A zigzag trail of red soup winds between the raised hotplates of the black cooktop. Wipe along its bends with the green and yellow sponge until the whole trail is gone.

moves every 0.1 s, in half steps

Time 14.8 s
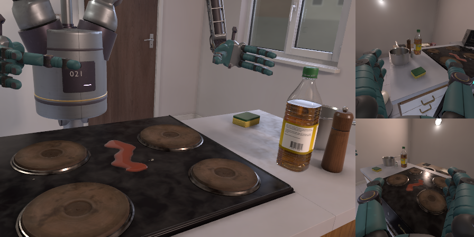C518 R407540473593507465465493407202t500381732i537616735m500616735r463616735e268439513 L570542580517507402401497483201t500620732i537383734m500383734r463383734e523431684

R498498501 L498496501
R507498505498498501500t500506500i500494500m500494500r500494500
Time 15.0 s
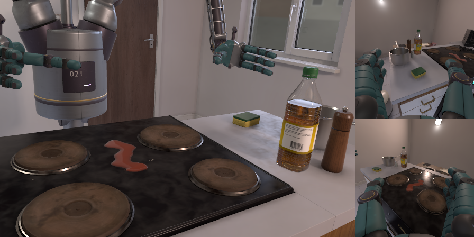C518 R407540473593507465465493407202t500381732i537616735m500616735r463616735e268439512 L570542580517507402401497483201t500620732i537383734m500383734r463383734e523431684

R523500511497494504500t500511500i500489500m500489500r500489500
R548502520496490504500t500511500i500489500m500489500r500489500
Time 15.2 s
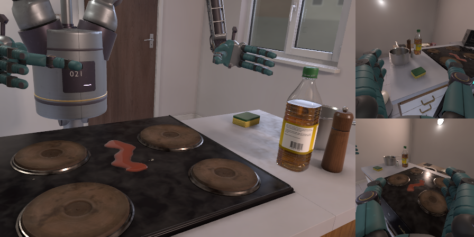C518 R410540474594508467468491406190t500389733i537608735m500608735r463608735e270439512 L570542580517507402401497483201t500620732i537383734m500383734r463383734e523431684

R573504528495486507500t500509499i500489499m500489499r500489499
R590504535492482511500t500507500i500489500m500489500r500489500
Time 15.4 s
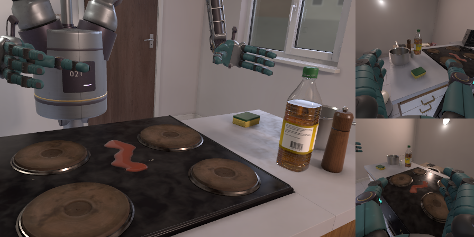C518 R418541478596509472473488404178t500394732i537601735m500601735r463601735e274440509 L570542580517507402401497483201t500620732i537383734m500383734r463383734e523431684

R598504538491480513500t500506500i500489500m500489500r500489500
R600506541491478513500t500506500i500488500m500488500r500488500e567494468
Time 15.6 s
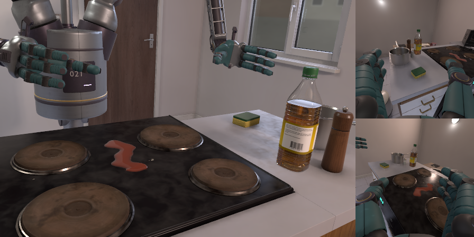C518 R429542481597512478480484403168t500398733i537594735m500594735r463594735e280439505 L570542580517507402401497483201t500620732i537383734m500383734r463383734e523431684

R600506541491478513500t500507500i500489500m500489500r500489500e572494470
R599506540492478515500t500508499i500489500m500489500r500489500e576492473
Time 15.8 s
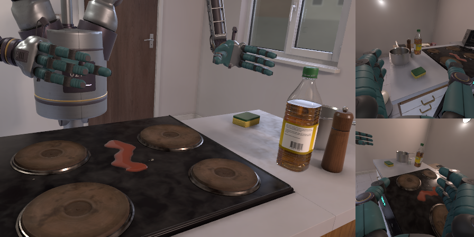C518 R439543486598515486489480403157t500402733i537587735m500587735r463587735e287440502 L570542580517507402401497483201t500620732i537383734m500383734r463383734e523431684

R601506541490478516500t500509499i500488500m500488500r500488500
R603506540490478516500t500509499i500488500m500488500r500488500
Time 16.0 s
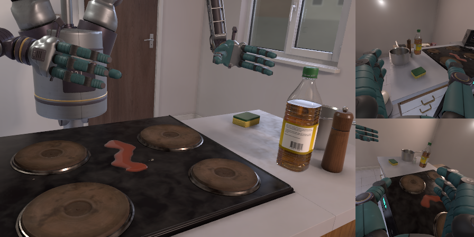C518 R450545490598520493498477403144t500407732i537579735m500579735r463579735e294439500 L570542580517507402401497483201t500620732i537383734m500383734r463383734e523430684

R603504540489478514500t500510500i500488500m500488500r500488500
R600504539490478516500t500510500i500488500m500488500r500488500
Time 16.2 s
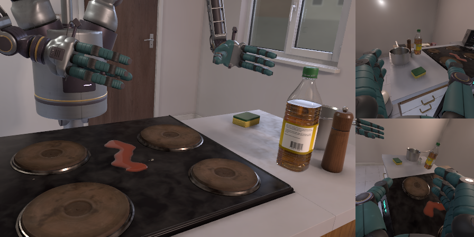C518 R461546494597524500506473404131t500412732i537572735m500572735r463572735e304438497 L570542580517507402402497483201t500620732i537383734m500383734r463383734e523430684

R600504539490478516500t500511500i500488500m500488500r500488500e589490486
R600504539490478516500t500511500i500488500m500488500r500488500e593494489
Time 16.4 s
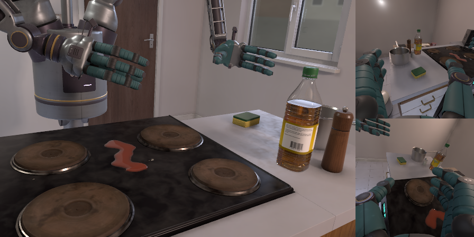C518 R471547498596529507516471406118t500418732i537565735m500565735r463565735e313437496 L570542580517507402401497483201t500620732i537383734m500383734r463383734e523430684

R600506539489478514500t500512500i500488500m500488500r500488500e601492491
R602504538489478514500t500512500i500490500m500490500r500490500e611486498
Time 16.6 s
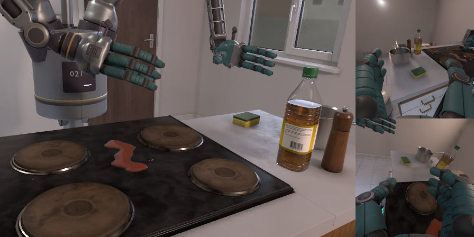C518 R481548502593533514525469408104t500425732i537558735m500558735r463558735e322437495 L570542580517507402402497483201t500620732i537383734m500383734r463383734e523430684

R605504539489478514500t500511500i500495500m500495500r500495500
R604504537488478515500t500512500i500497500m500497500r500497500
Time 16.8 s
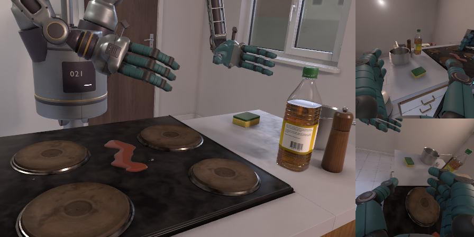C518 R492549506590538521534467412095t500432732i537555735m500555735r463555735e333436495 L570542580517507402402497483201t500620732i537383734m500383734r463383734e523430684

R604502537488478515500t500512500
R604502537488480515500t500505500i500499500m500499500r500499500
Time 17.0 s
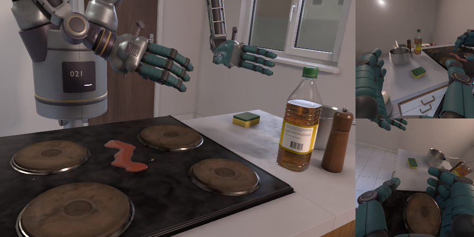C518 R503550511586543527543466416087t500438732i537554735m500554735r463554735e347433497 L570542580517507402402497483201t500620732i537383734m500383734r463383734e523430684

R604504537489480514500t500505499i500495499m500495499r500495499
R604504537488480513500t500502500i500499500m500499500r500499500
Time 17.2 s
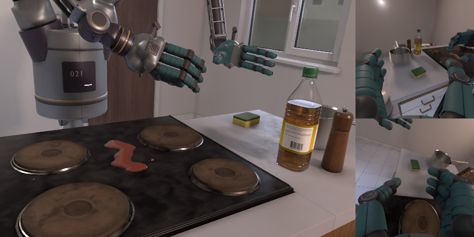C518 R513551515582548533551466421083t500440732i537552734m500552734r463552734e361430501 L570542580517507402402497483201t500620732i537383734m500383734r463383734e523430684

R604504537487480513500t500505500
R605504539487482513500t500507500i500498500m500498500r500498500e649490577
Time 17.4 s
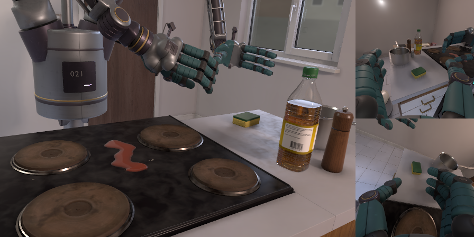C518 R524552519576552537559466427081t500442732i537552735m500552735r463552735e376429507 L570542580517507402402497483201t500620732i537383734m500383734r463383734e523430684

R606502541487482513500t500502500i500501500m500501500r500501500
R606504541487482513500t500501500
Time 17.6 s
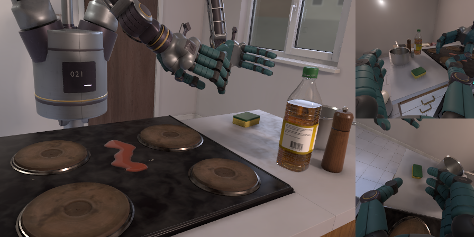C518 R535553523571557541566466433078t500445732i537552734m500552734r463552734e390429515 L570542580517507402402497483201t500620732i537383734m500383734r463383734e522430684

R608504540488482511500
R605510539488482511500
